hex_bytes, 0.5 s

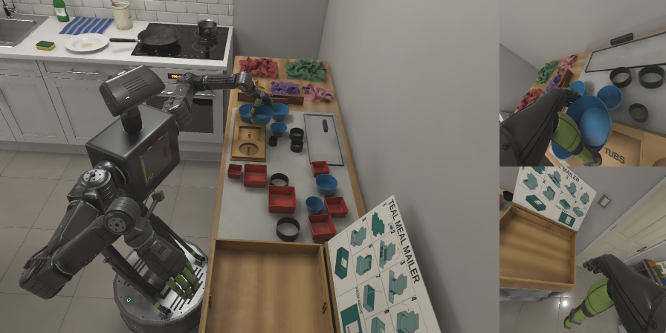R -150 830 467, 0 100 0, 90 0 -43, 96, tips 15 -12 123, 21 106 124, 4 106 125, -13 107 122, -28 104 102. L 101 1004 1439, 1 100 -1, -75 0 -67, 96, tips 15 16 121, 21 -111 121, 4 -109 124, -13 -105 121, -28 -103 103. Base. Camera 1140, 3 69 72, 100 -5 0

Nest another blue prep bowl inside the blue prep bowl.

8007FA7FE80080080000080080080080080080080080080080080080080080080036B6687FC8097FC4F2000800800800800800800800800800800800800800800800800800800
